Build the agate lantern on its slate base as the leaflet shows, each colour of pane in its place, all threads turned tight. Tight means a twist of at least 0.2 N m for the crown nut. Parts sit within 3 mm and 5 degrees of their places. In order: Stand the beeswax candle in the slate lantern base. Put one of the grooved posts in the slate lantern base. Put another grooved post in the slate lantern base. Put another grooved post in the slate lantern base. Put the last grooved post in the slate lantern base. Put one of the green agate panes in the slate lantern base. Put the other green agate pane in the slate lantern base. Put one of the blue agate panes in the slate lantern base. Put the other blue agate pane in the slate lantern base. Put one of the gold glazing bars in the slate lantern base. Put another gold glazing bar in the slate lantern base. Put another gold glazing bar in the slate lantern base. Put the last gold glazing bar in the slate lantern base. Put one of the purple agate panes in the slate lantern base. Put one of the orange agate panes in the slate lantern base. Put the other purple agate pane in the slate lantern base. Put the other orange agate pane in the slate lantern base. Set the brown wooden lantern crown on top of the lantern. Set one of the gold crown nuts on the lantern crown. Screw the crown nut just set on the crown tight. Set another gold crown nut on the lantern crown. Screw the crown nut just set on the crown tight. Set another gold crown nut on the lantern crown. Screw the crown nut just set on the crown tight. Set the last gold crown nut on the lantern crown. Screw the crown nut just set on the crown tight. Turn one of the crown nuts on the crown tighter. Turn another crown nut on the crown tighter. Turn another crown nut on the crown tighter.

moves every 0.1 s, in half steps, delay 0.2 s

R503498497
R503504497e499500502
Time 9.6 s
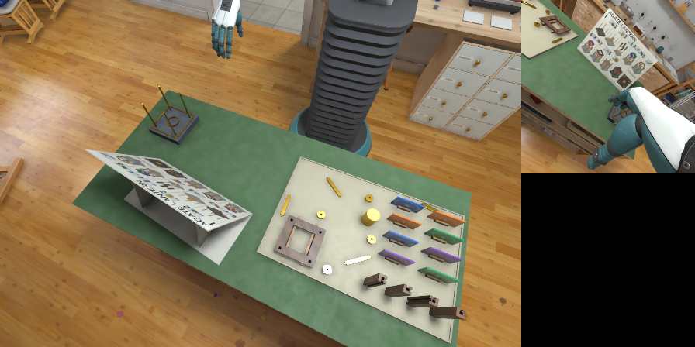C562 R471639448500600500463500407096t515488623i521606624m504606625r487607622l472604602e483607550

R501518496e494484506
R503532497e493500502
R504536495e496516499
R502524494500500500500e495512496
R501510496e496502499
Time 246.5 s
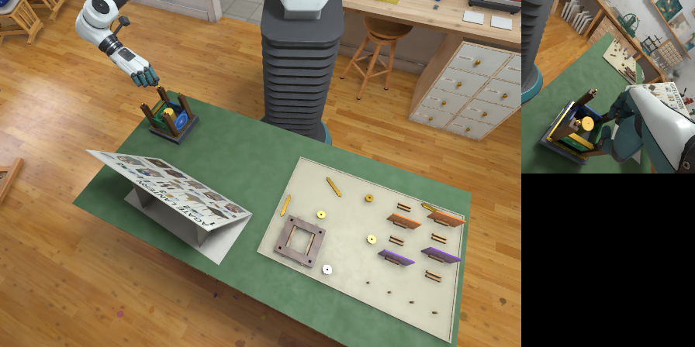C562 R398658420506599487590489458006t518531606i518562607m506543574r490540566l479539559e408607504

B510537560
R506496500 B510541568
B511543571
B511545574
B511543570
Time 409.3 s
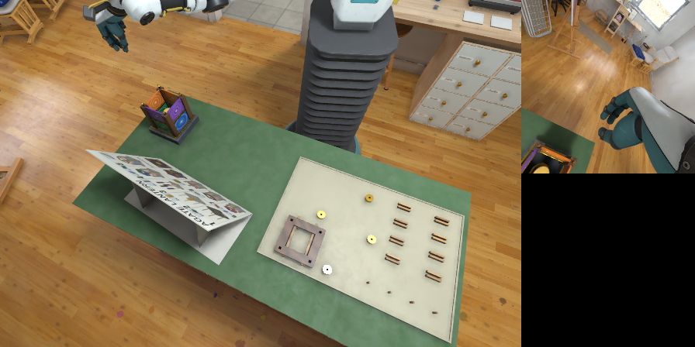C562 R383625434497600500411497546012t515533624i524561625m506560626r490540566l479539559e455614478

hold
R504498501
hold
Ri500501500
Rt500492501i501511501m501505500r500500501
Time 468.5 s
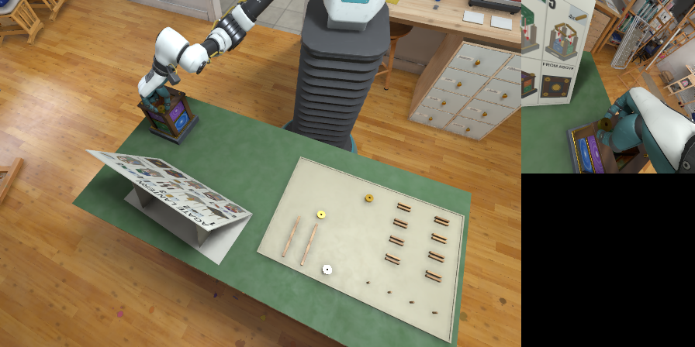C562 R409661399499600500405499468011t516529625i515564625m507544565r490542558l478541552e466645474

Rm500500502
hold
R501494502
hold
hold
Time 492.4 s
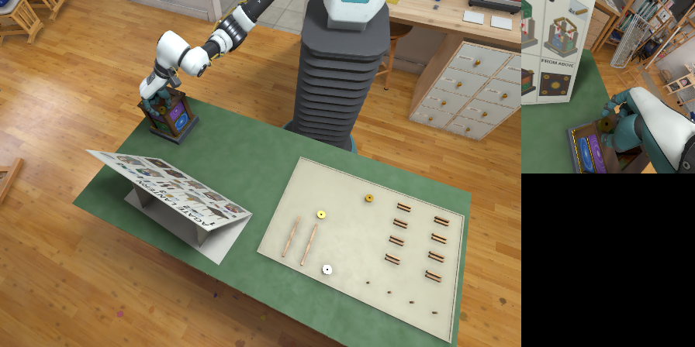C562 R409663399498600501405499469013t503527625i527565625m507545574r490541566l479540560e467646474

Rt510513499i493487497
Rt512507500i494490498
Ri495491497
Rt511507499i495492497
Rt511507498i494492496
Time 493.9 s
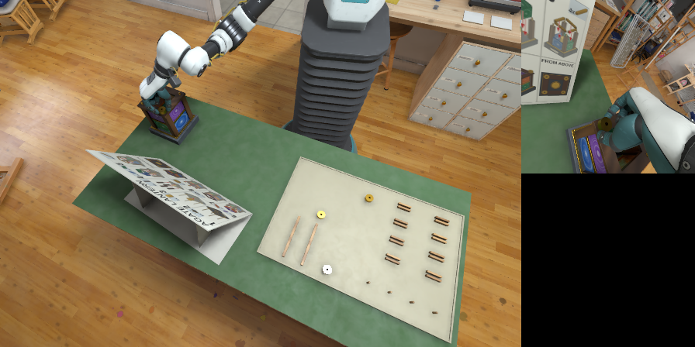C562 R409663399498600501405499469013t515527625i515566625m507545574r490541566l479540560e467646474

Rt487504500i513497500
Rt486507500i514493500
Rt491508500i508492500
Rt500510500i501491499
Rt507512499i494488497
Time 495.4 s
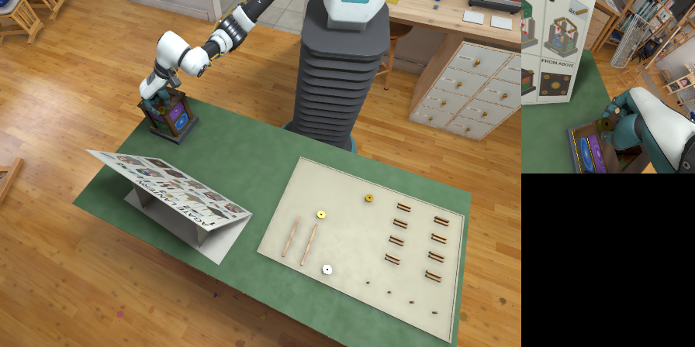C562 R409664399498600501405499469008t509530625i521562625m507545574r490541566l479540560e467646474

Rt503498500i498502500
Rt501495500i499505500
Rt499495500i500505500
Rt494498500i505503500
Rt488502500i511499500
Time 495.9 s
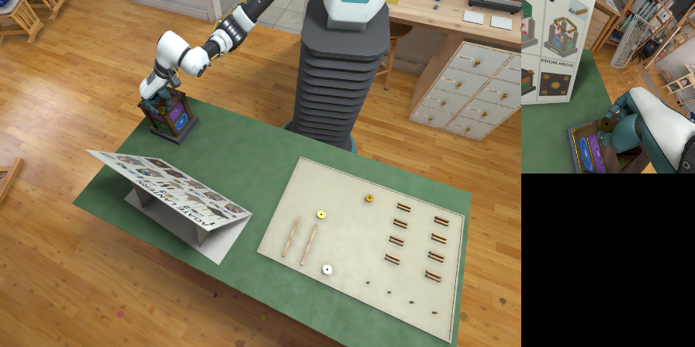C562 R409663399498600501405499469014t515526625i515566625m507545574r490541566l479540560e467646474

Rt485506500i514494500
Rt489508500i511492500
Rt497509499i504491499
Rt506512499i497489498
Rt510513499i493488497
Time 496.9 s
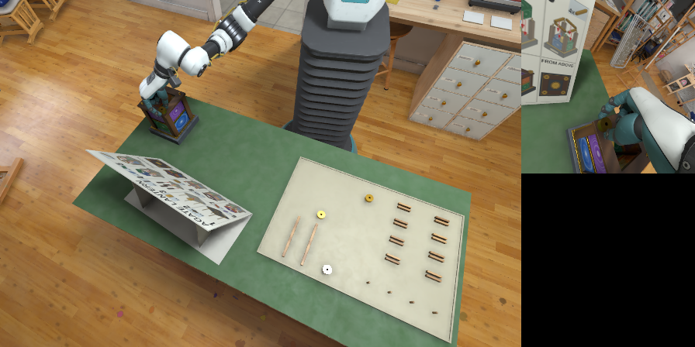C562 R409663399498600501405499469003t503534625i527559625m507545574r490541566l479540560e467646474

Rt512509497i493491496
Rt512510497i494490496
Rt511512496i495489496
Ri497489496
Rt503499500i497501500
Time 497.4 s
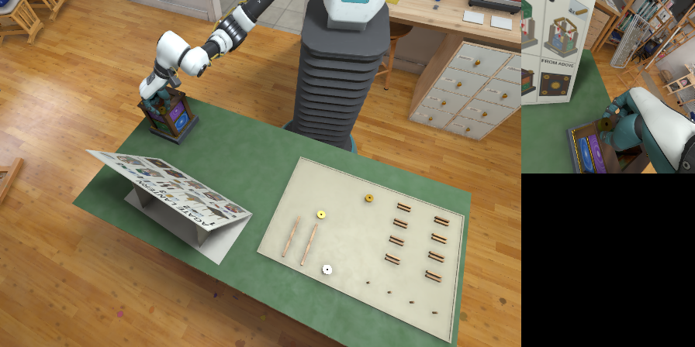C562 R409663399498600501405499469009t511529625i519563625m507545574r490541566l479540560e467646474

Rt502497500i499504500
Rt501495500i500505500
Rt497497500i504504500
Rt491500500i509501500
Rt485504500i513496500
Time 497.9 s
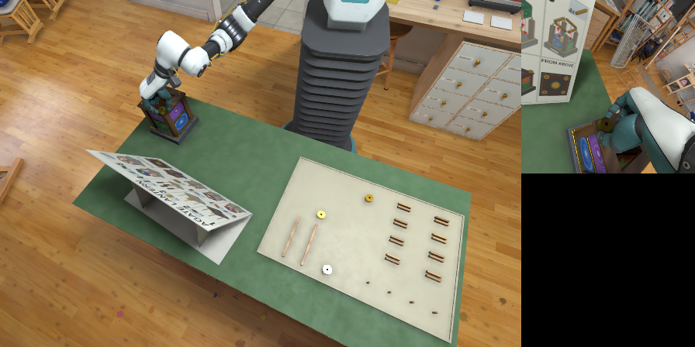C562 R409663399498600501405499469016t515525625i515567625m507545574r490541566l479540560e467646474

Rt486507500i513493500
Rt493508500i507492500
Rt502511499i499490498
Rt509513499i494487497
Rt510512498i493488496
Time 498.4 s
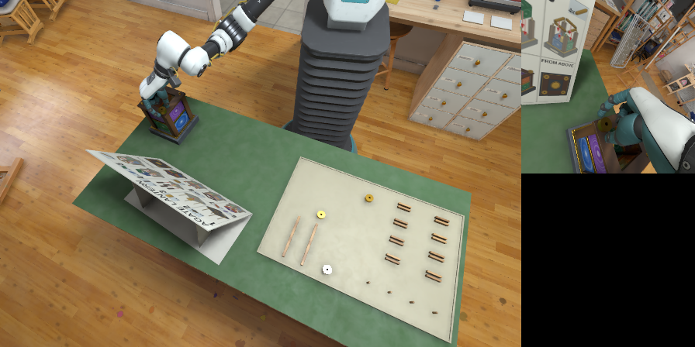C562 R409663399498600501405499469006t499531625i531561625m507545574r490541566l479540560e467646474

Rt510507499i494491497
Rt510507499i494492497
Rt511507499
Rt512508498i494492496
Rt513509497i494492496
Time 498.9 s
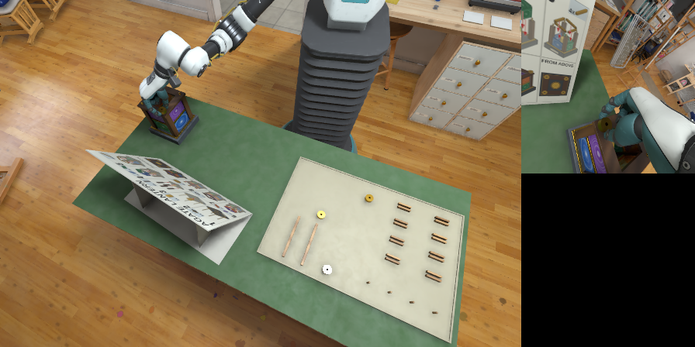C562 R409663399498600501405499469003t503534625i526559625m507545574r490541566l479540560e467646474

Rt513510497i494491496
Rt512511496i495490496
Rt510512496i496489496
hold
Rt502498500i498503500
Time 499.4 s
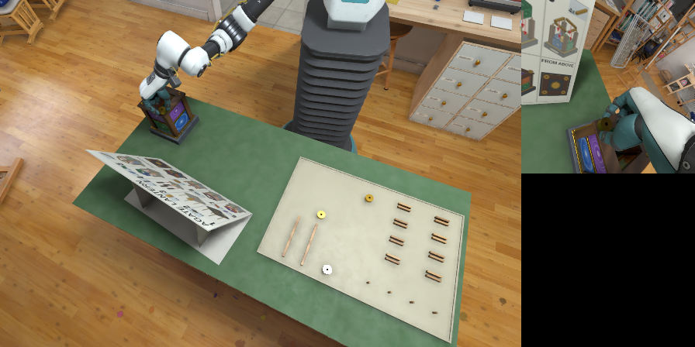C562 R409664399498600501405499469010t512529625i518563625m507545574r490541566l479540560e467646474

Rt500495500i499506500
Rt498495500i501505500
Rt493498500i506502500
Rt488503500i512497500
Rt485507500i514494500
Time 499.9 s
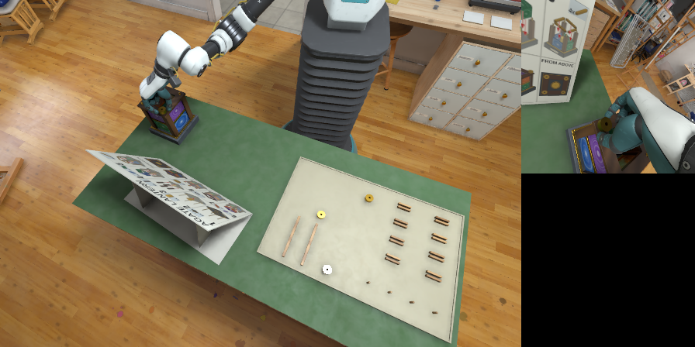C562 R409663399498600501405499469017t514524625i516568625m507545574r490541566l479540560e467646474

Rt490508500i510492500
Rt498509500i502491499
Rt507512499i496489498
Rt510513498i493487496
Rt511507499i494491497
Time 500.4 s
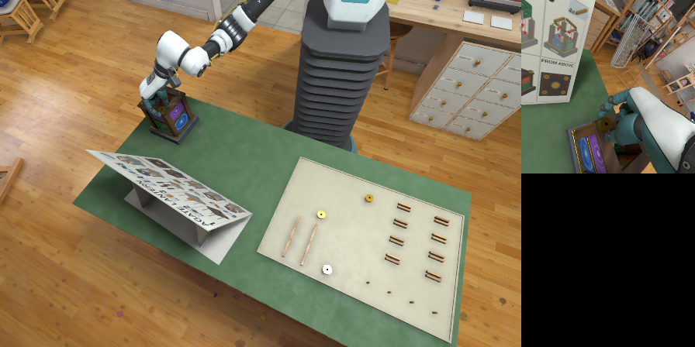C562 R409663399498600501405499469003t500533625i530559625m507545574r490541566l479540560e467646474

hold
Rt511507499i494492497
Rt511508498i494492496
Rt512508497i494492496
Rt512510497i494491496
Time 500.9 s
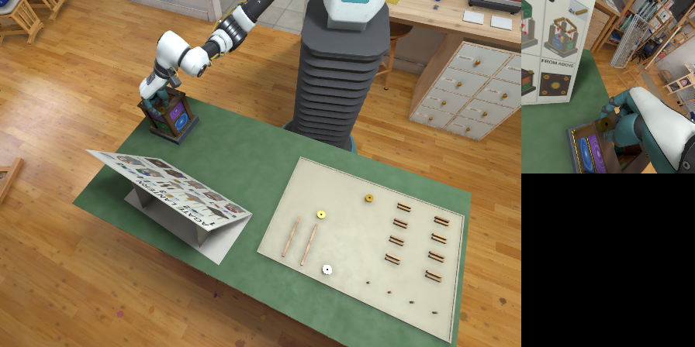C562 R409663399498600501405499469004t504533625i526559625m507545574r490541566l479540560e467646474

Rt512511497i494490496
Ri495489496
Rt509513496
Rt504499499i498502500
Rt502496499i499505500
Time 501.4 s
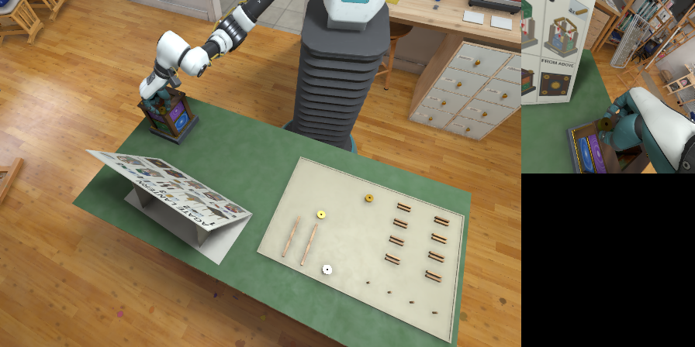C562 R409664399498600501405499469010t513529625i517563625m507545574r490541566l479540560e467646474

Rt500495500i500505500
Rt495497500i504503500
R502498501t489501500i510499500
Rt485505500i514495500
Rt487507500i512493500
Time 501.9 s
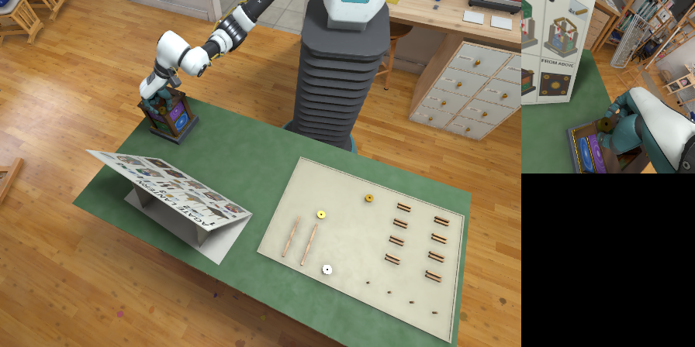C562 R409663399498600501405499469017t513524625i518568625m507545574r490541566l479540560e467646474

Rt495509500i505492499
Rt504511499i498490498
Rt510513499i493487497
Rt511508500i494491498
hold
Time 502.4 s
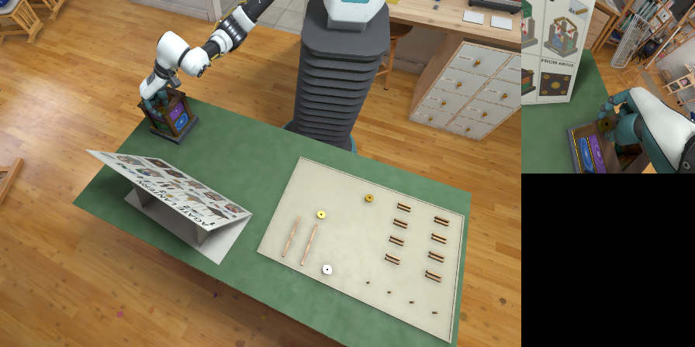C562 R409664399498600501405499469002t501535625i529558624m507545574r490541566l479540560e467646474

Rt511507499i495492497
Rt511508498i495492496
Rt512508497i494492496
Rt512509497i494491496
Rt512510497i494491496
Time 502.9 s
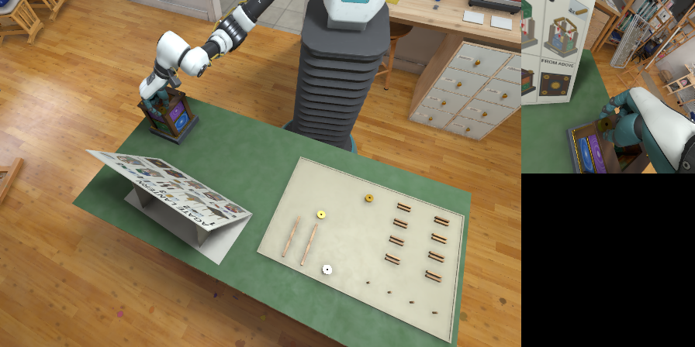C562 R409664399498600501405499469005t505532625i526559625m507545574r490541566l479540560e467646474

Rt512512496i495490496
Ri496489496
Rt504500500i496501500
Rt502497500i498504500
Rt501495500i500506500
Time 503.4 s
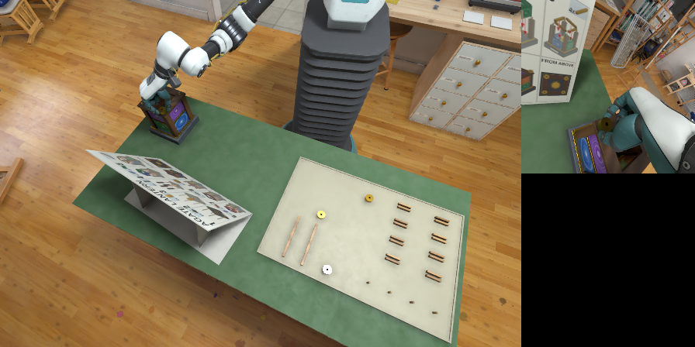C562 R409664399498600501405499469010t514529625i516563625m507545574r490541566l479540560e467646474

Rt498497500i502504500
Rt492499500i508501500
Rt487504500i513496500
Rt486507500i514493500
Rt491508500i508492500
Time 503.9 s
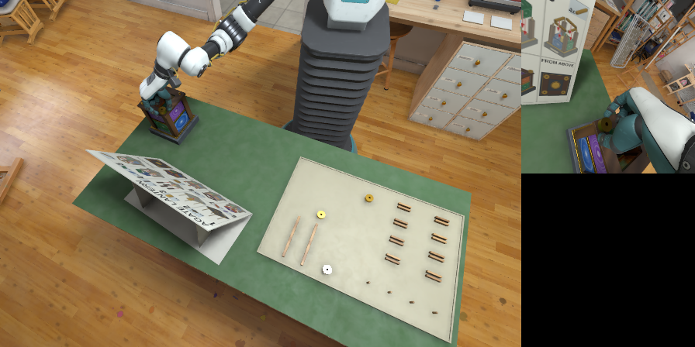C562 R409664399498600501405499469017t510525625i520568625m507545574r490541566l479540560e467646474

Rt500510499i500491498
Rt508513499i494488497
Rt510513498i493488496
Rt511507500i495492498
Rt511507499i495492497
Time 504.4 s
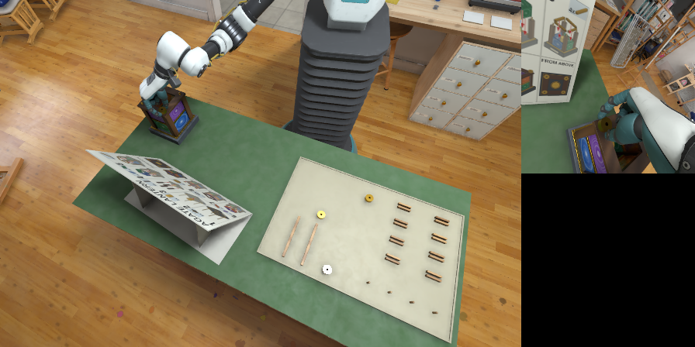C562 R409664399498600501405499469001t502535625i529558625m507545574r490541566l479540560e467646474

Ri494492497
Rt512508497i494492496
Rt512509497i494492496
Rt512510497i494491496
Rt512511496i495490496
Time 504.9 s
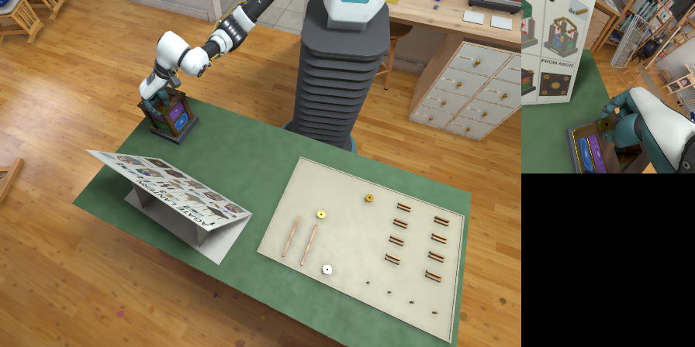C562 R409664399498600501405499469006t505532625i524560625m507545574r490541566l479540560e467646474

Ri496489496
Rt509513496i497489496
Rt503499500i497503500
Rt502496500i499506500
Rt500496500
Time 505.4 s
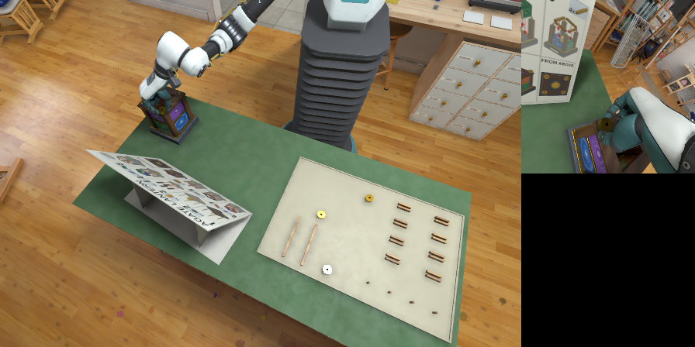C562 R409664399498600501405499469010t514528625i516563625m507545574r490541566l479540560e467646474

Rt494497500i505503500
Rt488501500i511498500
Rt485506500i514494500
Rt489508500i511492500
Rt497509500i504492500
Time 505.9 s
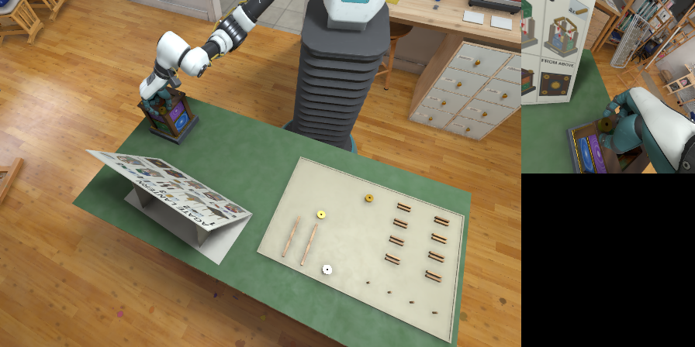C562 R409664399498600501405499469016t507525625i523567625m507545574r490541566l479540560e467646474

Rt505512499i497489498
Rt510513498i493487496
Rt511508499i494491497
hold
Rt510507499i494492497
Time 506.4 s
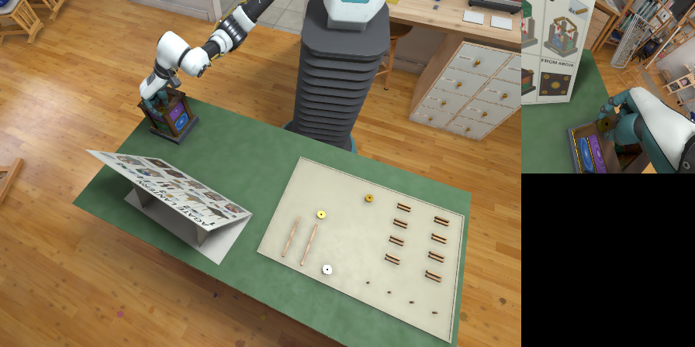C562 R409664399498600501405499469001t502535625i529557625m507545574r490541566l479540560e467646474

Rt511508498i494492496
Rt512508498i494492496
Rt512509497i494491496
Rt512511497i494491496
Rt512512496i495490496
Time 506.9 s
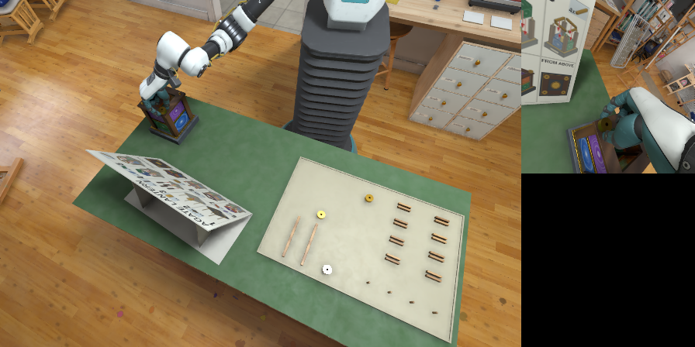C562 R409664399498600501405499469007t506531625i524561625m507545574r490541566l479540560e467646474

Ri497489496
Rt504499500i497502500
Rt502497500i499504500
Rt500495500i499505500
Rt497497500i503504500
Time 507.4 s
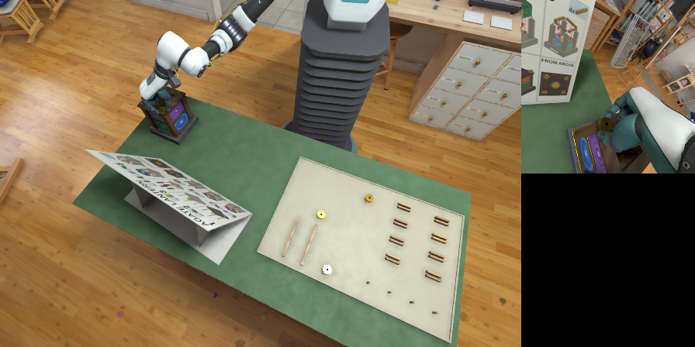C562 R409664399498600501405499469012t515528625i516564625m507545574r490541566l479540560e467646474

Rt491500500i509501500
Rt486505500i514496500
Rt486507500i513493500
Rt493508500i507492500
Rt502510499i499490498
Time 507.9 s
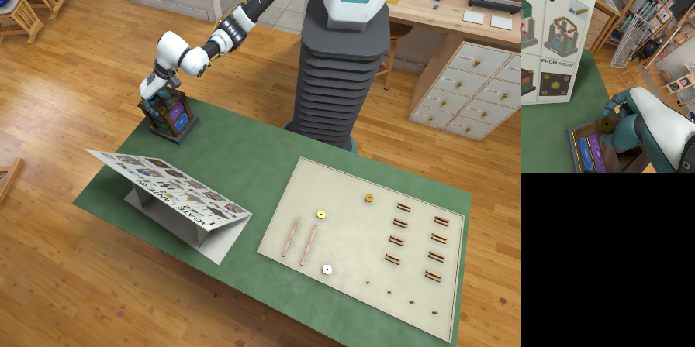C562 R409664399498600501405499469014t504527625i527566625m507545574r490541566l479540560e467646474

Rt509513499i494487497
Rt510512498i493488496
Rt510507499i494492497
Rt510507499
Rt511507499i494492497
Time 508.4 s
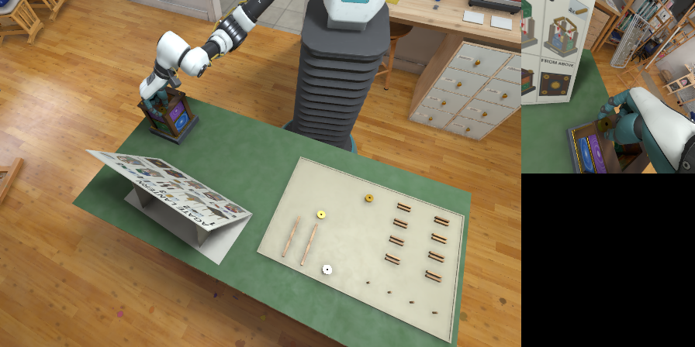C562 R409664399498600501405499469001t502535625i528557625m507545574r490541566l479540560e467646474

Rt512508498i494492497
Rt513509497i494492496
Ri494491496
Rt512512496i495490496
Ri496489496
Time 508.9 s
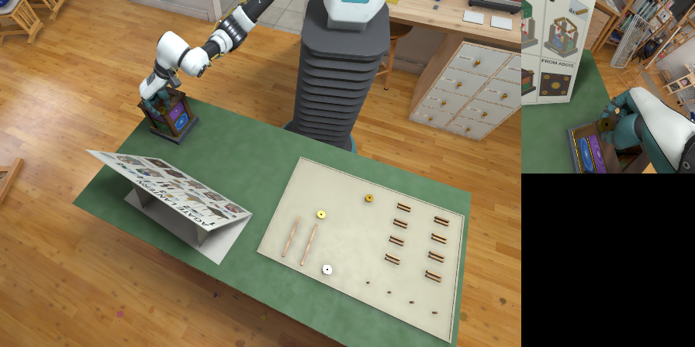C562 R409664399498600501405499469008t508530625i522561625m507545574r490541566l479540560e467646474

Rt509513496
Rt502498500i498503500
Rt501495500i499506500
Rt498496500i501505500
Rt493498500i507502500
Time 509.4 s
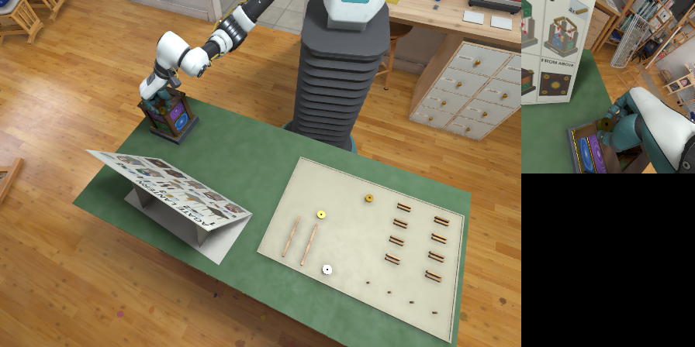C562 R409664399498600501405499469012t515527625i515564625m507545574r490541566l479540560e467646474

Rt487503500i512498500
Rt485507500i514494500
Rt490508500i510493500
Rt498510499i502491499
Rt507512499i495488498
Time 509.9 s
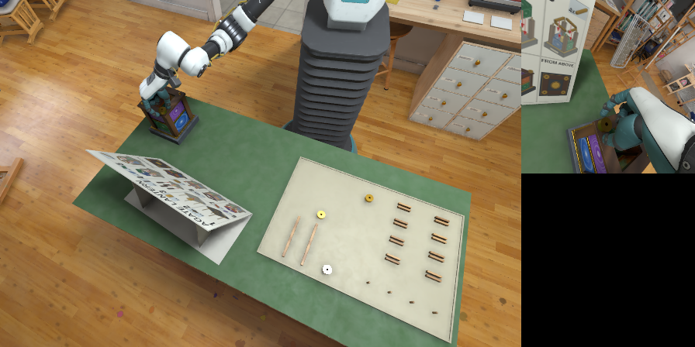C562 R409664399498600501405499469011t501528625i529564625m507545574r490541566l479540560e467646474

Rt511513498i493487496
Rt511507499i494491497
Rt511507499i495492497
Rt511507499i494492497
Rt511508498i494492496
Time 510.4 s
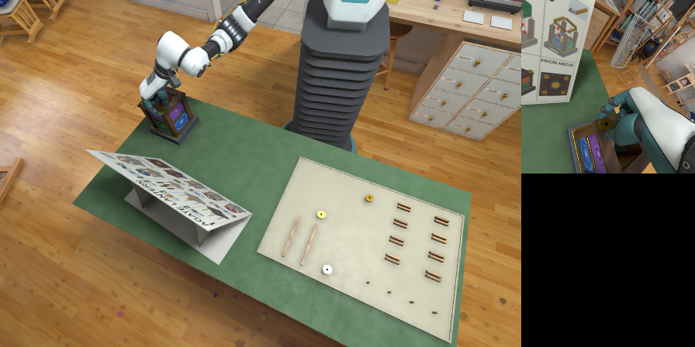C562 R409664399498600501405499469002t502534625i528558625m507545574r490541566l479540560e467646474

Rt512509498i494492496
Rt512510497i494491496
Rt512511496i495490496
Rt512512496i496490496
Ri497489496
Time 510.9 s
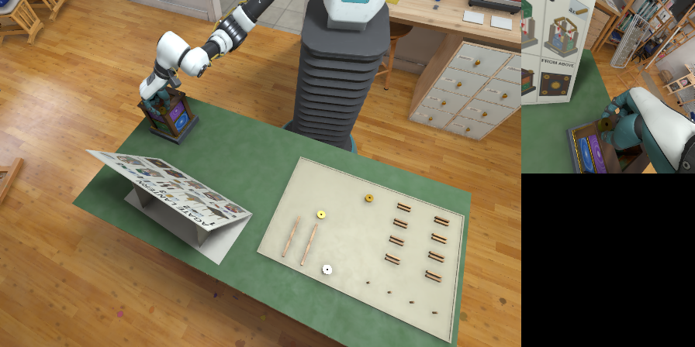C562 R409664399498600501405499469008t508530625i521562625m507545574r490541566l479540560e467646474

Rt504499500i497502500
Rt501496500i498505500
Rt499495500i500505500
Rt495497500i504503500
Rt490501500i511500500
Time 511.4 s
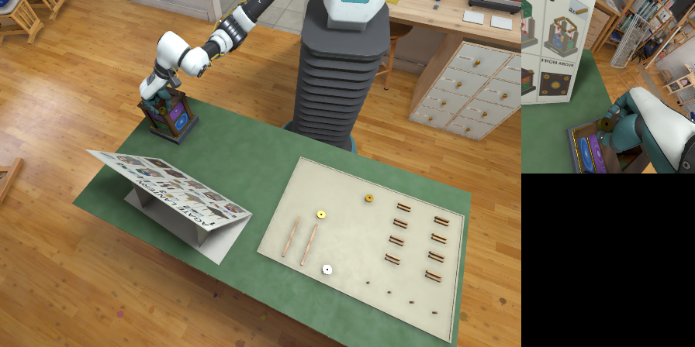C562 R409664399498600501405499469014t515526625i515566625m507545574r490541566l479540560e467646474

Rt486506500i514495500
Rt487508500i512493500
Rt494509500i505492500
Rt504511499i498490498
Rt510513498i493487496
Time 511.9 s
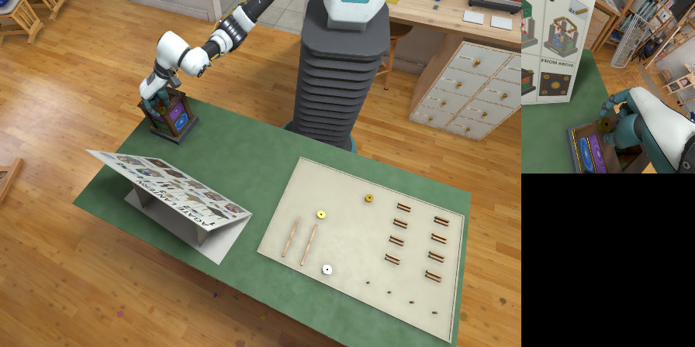C562 R409664399498600501405499469009t499530625i530563625m507545574r490541566l479540560e467646474

Rt512508499i494490497
Ri495492497
Rt511507499i495492497
Rt511508498i494492496
Rt512508497i494492496
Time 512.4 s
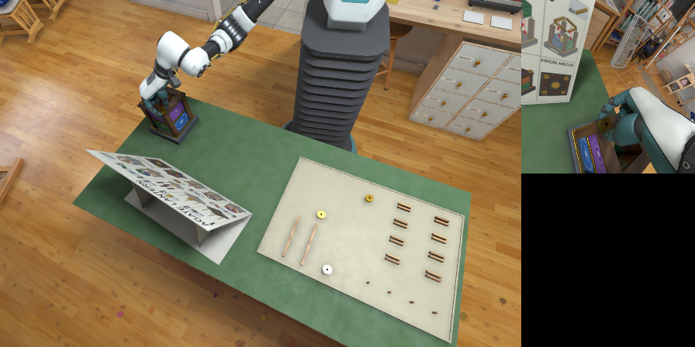C562 R409664399498600501405499469003t503534625i528558625m507545574r490541566l479540560e467646474

Rt512509497i494491496
Rt512510497i494491496
Rt511512497
Rt510513496i496489496
Rt504500500i496501500
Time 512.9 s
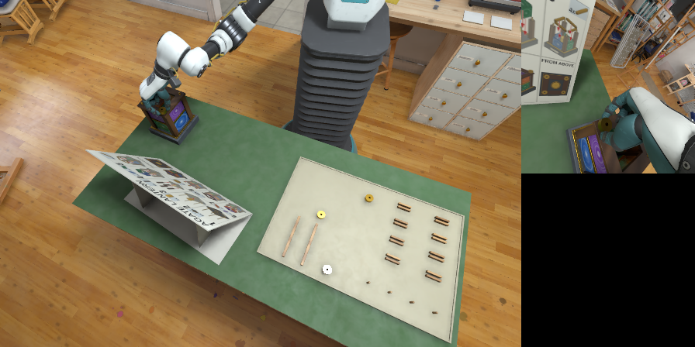C562 R409664399498600501405499469009t510529625i520562625m507545574r490541566l479540560e467646474

Rt502497499i498504500
Rt501495500i500505500
Rt498497500i502504500
Rt492499500i508501500
Rt487504500i513497500
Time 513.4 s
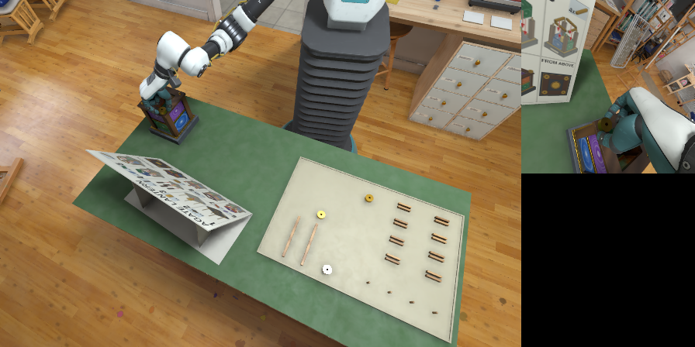C562 R409664399498600501405499469015t515525625i515567625m507545574r490541566l479540560e467646474

Rt486507500i514493500
Rt491508500i508492500
Rt500510500i500491499
Rt508512499i494488497
Rt510513498i493488496
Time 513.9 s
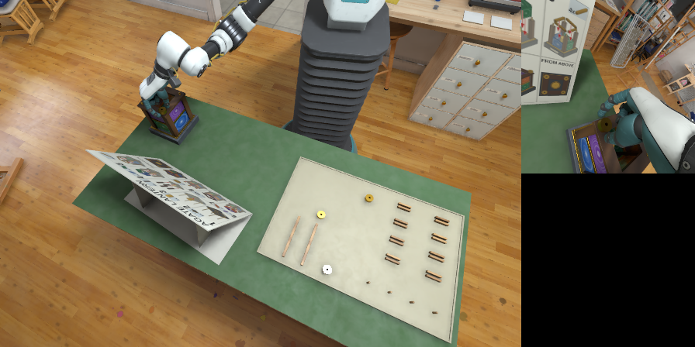C562 R409664399498600501405499469007t499531625i531561625m507545574r490541566l479540560e467646474

Rt511507499i495492497
Ri495492497
Rt511507499i495492497
Rt511508498i494492497
Rt512509497i494492496
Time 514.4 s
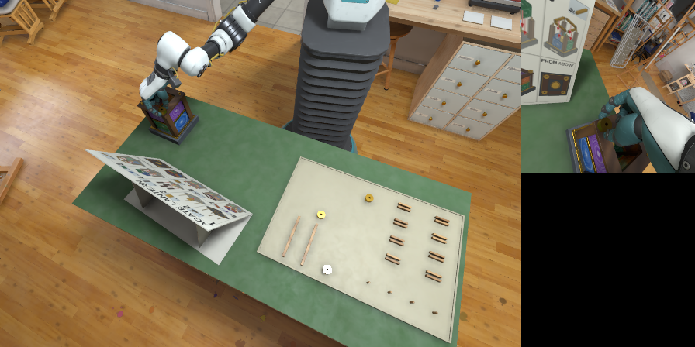C562 R409664399498600501405499469003t503534625i527558625m507545574r490541566l479540560e467646474

Rt513510497i494491496
Rt512511497i494490496
Rt511512496
Rt509513496
Rt503499500i498503500
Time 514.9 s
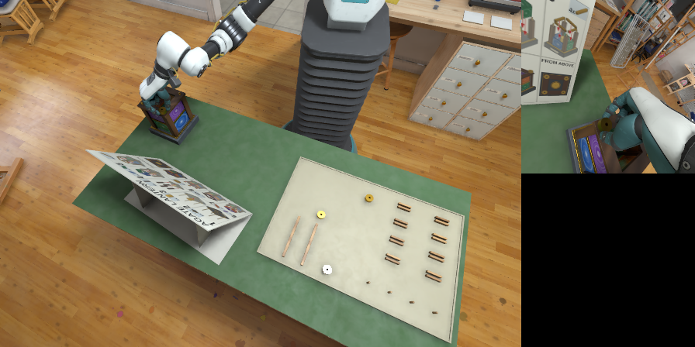C562 R409664399498600501405499469010t511529625i518563625m507545574r490541566l479540560e467646474

Rt501496500i499506500
Rt499496500i500505500
Rt494497500i505503500
Rt489501500i511498500
Rt485506500i514494500
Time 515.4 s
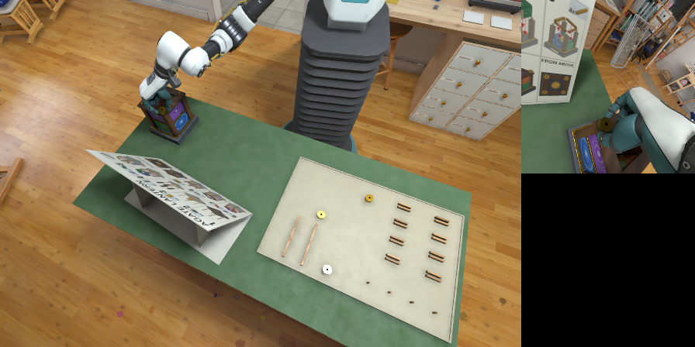C562 R409664399498600501405499469016t515525625i516568625m507545574r490541566l479540560e467646474

Rt489508500i511492500
Rt497510499i504492499
Rt506512499i497489498
Rt510513498i493488496
Rt511507499i494491497
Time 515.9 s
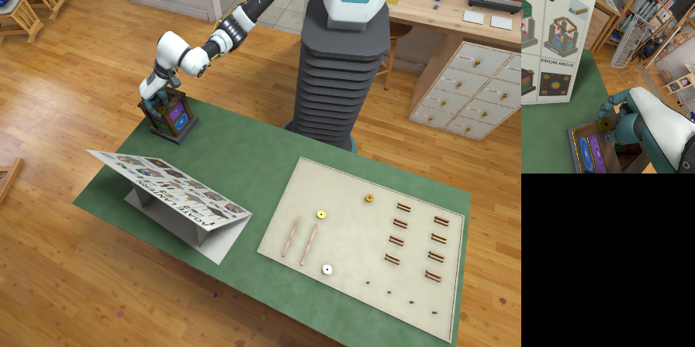C562 R409664399498600501405499469003t500533625i531559625m507545574r490541566l479540560e467646474

hold
Rt511507499i495492497
Rt511508498i494492496
Rt512508498i493492496
Rt512509497i493492496
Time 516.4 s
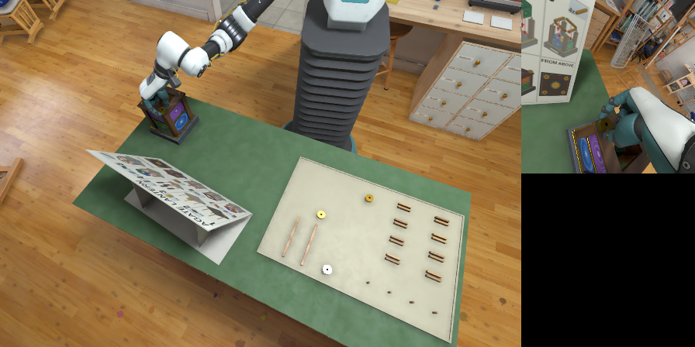C562 R409664399498600501405499469003t504533625i527558625m507545574r490541566l479540560e467646474

Rt512511497i494491496
Rt511512496i496490496
Rt510513496
Rt504499500i497501500
Rt502496500i498504500
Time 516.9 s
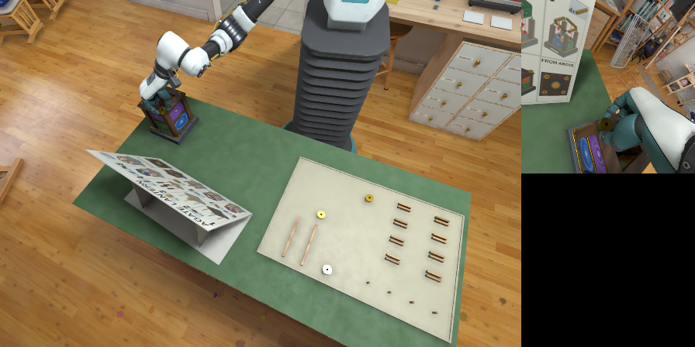C562 R409664399498600501405499469010t512529625i517563625m507545574r490541566l479540560e467646474

Rt501495500i499505500
Rt497497500i503504500
Rt491500500i509501500
Rt486505500i514496500
Rt486508500i513493500
